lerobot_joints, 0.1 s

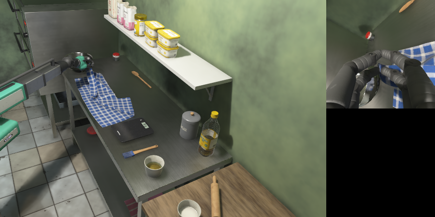R joints -83 123 124 -6 -23 150, 183 945 165, 16 91 -38, 54 -41 -74, 0, tips 18 -3 147, 18 7 147, -18 7 146, -18 -9 146. Torso joints 829. Camera 1059 -688 1039, -15 81 -56, 97 24 9
{"j1.pos": -82.6, "j2.pos": 123.0, "j3.pos": 124.0, "j4.pos": -6.1, "j5.pos": -22.6, "j6.pos": 149.9, "grip.pos": 0, "thumb_x.pos": 18.1, "thumb_y.pos": -2.8, "thumb_z.pos": 146.9, "index_x.pos": 18.4, "index_y.pos": 7.3, "index_z.pos": 147.2, "middle_x.pos": -18.4, "middle_y.pos": 7.4, "middle_z.pos": 145.5, "ring_x.pos": -18.4, "ring_y.pos": -8.7, "ring_z.pos": 146.0, "t1.pos": 829.4}

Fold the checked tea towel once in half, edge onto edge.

{"j1.pos": -83.8, "j2.pos": 128.4, "j3.pos": 129.4, "j4.pos": -0.9, "j5.pos": -31.3, "j6.pos": 148.0, "grip.pos": 0, "thumb_x.pos": 18.2, "thumb_y.pos": 12.7, "thumb_z.pos": 138.0, "index_x.pos": 18.4, "index_y.pos": -15.5, "index_z.pos": 134.9, "middle_x.pos": -18.4, "middle_y.pos": -10.3, "middle_z.pos": 136.2, "ring_x.pos": -18.4, "ring_y.pos": 10.3, "ring_z.pos": 136.2, "t1.pos": 829.4}
